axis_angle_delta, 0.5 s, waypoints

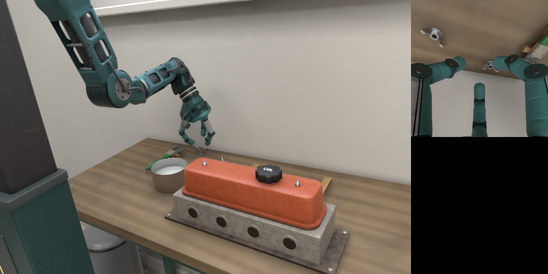R 479 -53 88, 25 8 -97, 29 95 15, 45, tips 0 -31 152, 27 16 153, -27 15 153. Base. Camera -377 -603 498, 79 49 -37, 49 -87 -10

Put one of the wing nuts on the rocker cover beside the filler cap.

position: 4.8 3.9 -1.7; rotation: -0.26 0.19 0.95 40.1; gripper: 4.6; thumb: 0.0 0.0 0.0; index: 0.0 0.0 0.0; middle: 0.0 0.0 0.0
base: 0.0 0.0 0.0
